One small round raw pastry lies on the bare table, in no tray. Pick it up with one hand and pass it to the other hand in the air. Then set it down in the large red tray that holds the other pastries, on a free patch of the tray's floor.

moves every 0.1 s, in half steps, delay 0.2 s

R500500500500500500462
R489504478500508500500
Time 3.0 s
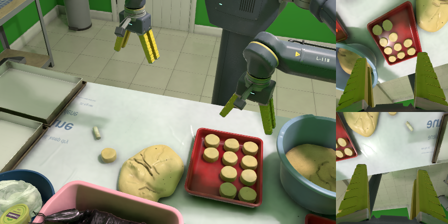C542 R474656494500600500414500552110e419600560 L560670429500600500414500551110e646621426

R474510445500520500500
R464522421500530500500
R461536412500536500500
R459548414498538501500
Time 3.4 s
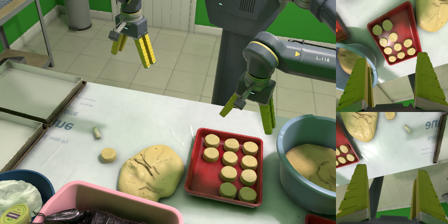C542 R471657487500600501419500559110e420600557 L560670429500600500414500551110e646621426

R460558416499538503500
R462566422497536503500
R465574425496536501500
R467580431498538501500e524562458
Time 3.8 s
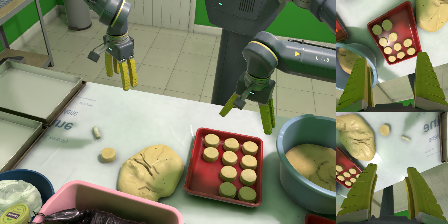C542 R462668469500600501438499579073e424606547 L560670429500600500414500551110e646621426

R470582434499538503500
R474588441499538503500
R474592447496538501500
R477596455496536501500
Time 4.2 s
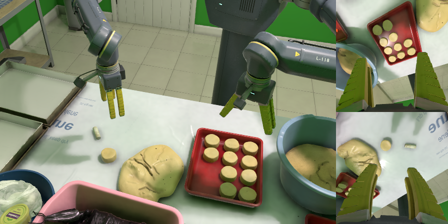C542 R456684455500600501461499592073e429617537 L560670428500600500414500551110e646621426

R481596460499536503500
R489590472499530503500
R494582483496520501500
R496556493496510501500e515544499
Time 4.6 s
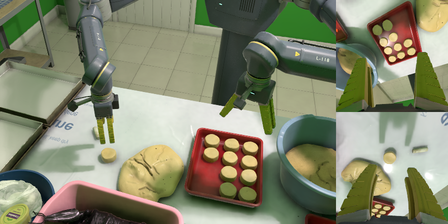C542 R451704446500600501487499599073e436630530 L560670428500600500414500551110e646621426

R497526497
hold
hold
R500506500
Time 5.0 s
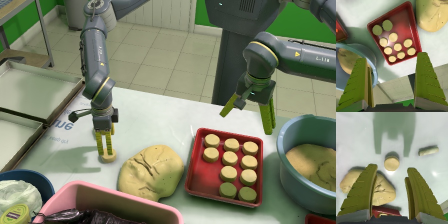C542 R450713444500600500493500600073e440638528 L560670428500600500414500551110e646621426

R499526498
R501550496
R501562497
R500558500
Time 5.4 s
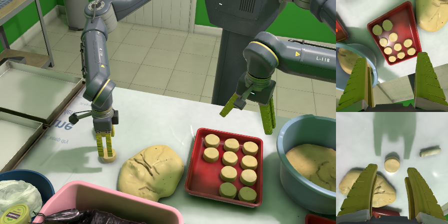C542 R450717444500600500493500600073e440639528 L560670429500600500414500551110e646621426

R498550501
R499540498
R500532500
R500522500
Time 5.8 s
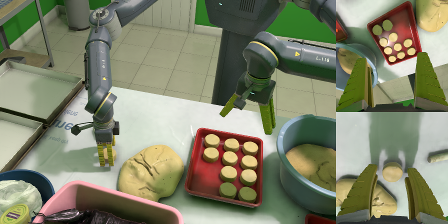C542 R450728444500600500493500600073e444646527 L560670429500600500414500551110e646621426

R500512500
R500506500
hold
R500506500500500500490
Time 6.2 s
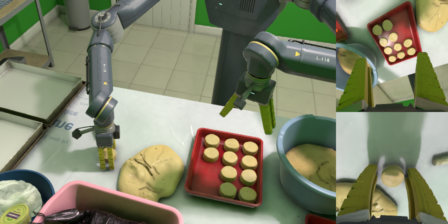C542 R450732444500600500493500600073e446648526 L560670429500600500414500551110e646621426

R500506500500500500490
R500506500500500500490
R501506502500500500490
R501508502500500500476
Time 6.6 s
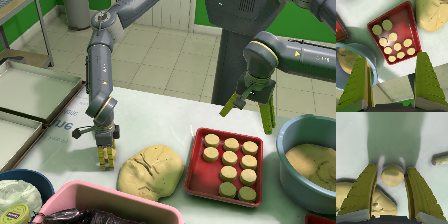C542 R450732444500600500493500600069e446648526 L560670429500600500414500551110e646621426

hold
hold
hold
hold
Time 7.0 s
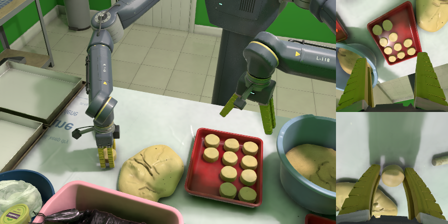C542 R450731443500600500493500600052e446648526 L560670429500600500414500551110e646621426

hold
R499506504
R500500500500500500500
hold
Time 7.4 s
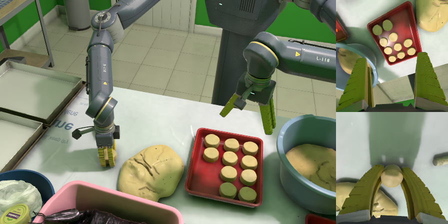C542 R450732443500600499493501600042e446648526 L560670428500600500414500551110e646621426

hold
hold
hold
R500478500 L499486503499500509468
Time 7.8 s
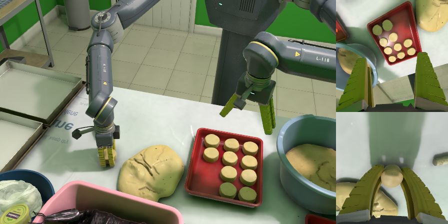C542 R450732443500600499493501600042e446648526 L560670429500600500414500551110e646621426

R502454499499500498500 L496474506499500517500
R508430498497498490500 L494464508499500523500
R514422498496496480500 L492460509500500527500
R520412498494492470500 L492456509499500530500
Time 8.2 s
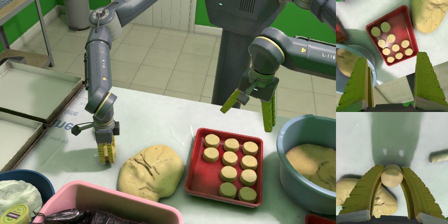C542 R451725443501600499493501600042e444646527 L560666429492600500415493552105e649621427

R527406498493492465500 L493456511499500530500
R530406496491492461500 L491456511499500530500
R534404495491490459500 L489456510499500530500
R539406496491490459500e490490509 L489458510499500530500e534522514
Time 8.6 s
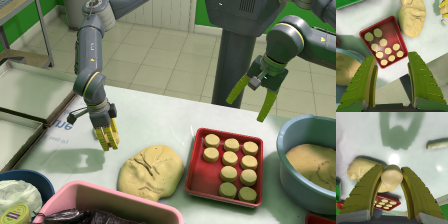C542 R455707443522597494489508599042e438639531 L558657431472596499418476552079e657623429

R541408495493490460500 L489458510499500530500
R543410496493490460500 L489456510499500530500
R545408496491490461500 L488456508499500530500
R547412495491492461500 L488456508499500530500
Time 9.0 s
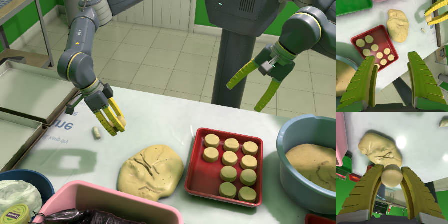C542 R463688442548587491486518597042e435636533 L556648434452588498424460552079e664626432

R549412495491492461500 L486458509500500532500
R551414496491490461500 L486458509500500532500
R551414496491490461500 L485458511499500530500
R554416497491490461500 L482456510499500530500
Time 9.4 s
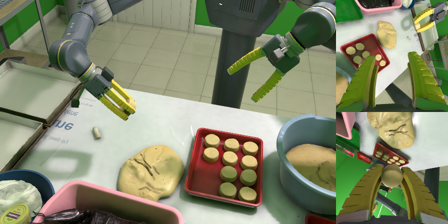C542 R473669441571570490486528595042e435634533 L553639435434575498435445552079e670629435

R556418497493492460500 L480458509497500530500
R558420498491492461500 L478460509497500530500e506534511
R562420497491490459500 L475460508500500532500
R564422496491490461500 L473462509500500532500
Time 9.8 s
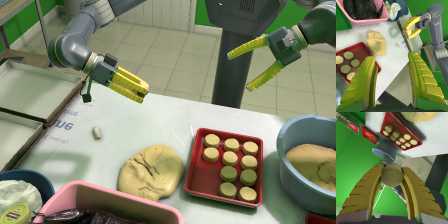C542 R484651440588547491489537592042e437636531 L549630437420560497447433553079e673632437

R566426497491490461500e534538476 L471464507499500530500
R569428498491492461500 L466468507499500530500
R571432498491492461500 L462474506499500530500
R575438499491490461500 L461482504499500530500
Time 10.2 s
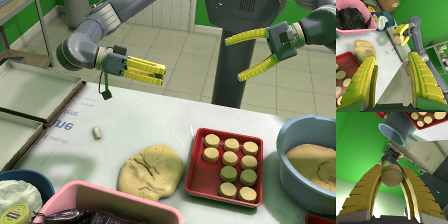C542 R498635439598521495494546588042e442641527 L543622439409542497463424553079e672640438

R578448500491490461500 L463486502499500528500
R574460501493492465500 L465494501497500524500
R564472502495494472500 L471498501498500520500
R536486501497498484500 L483500499500500513500
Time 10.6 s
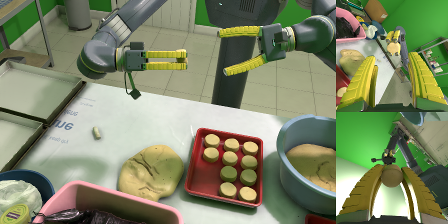C542 R514623439600494502501552585042e452650521 L536618440403523497479418553079e666650440

hold
R500500500
hold
hold
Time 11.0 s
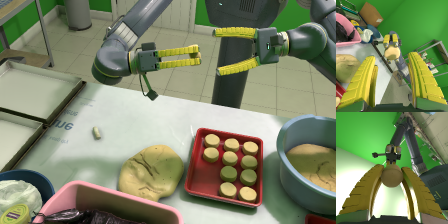C542 R520620439599485503505554584042e458656519 L533618440401516497485417553079e663657441

hold
L477504501
L458508499
L449510498
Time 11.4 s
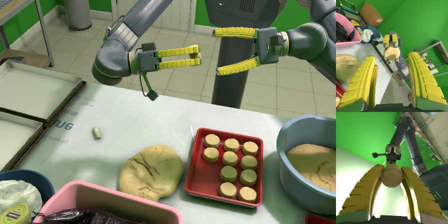C542 R520620439599485503505554584042e458657519 L532618440401516497485417553079e663657441

L455508498498498501500e446522495
L461506498e451520497
L466506499
L477504499
